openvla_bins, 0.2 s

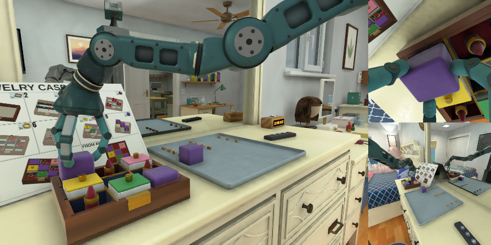R -238 73 458, -11 99 6, 92 12 -36, 60, tips 0 -38 152, 33 19 152, -33 19 152. Base. Camera 238, -2 -99 -15

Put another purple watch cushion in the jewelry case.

128 137 129 128 128 128 78 128 128 128 128 128 128 128 128 128 128 128 128
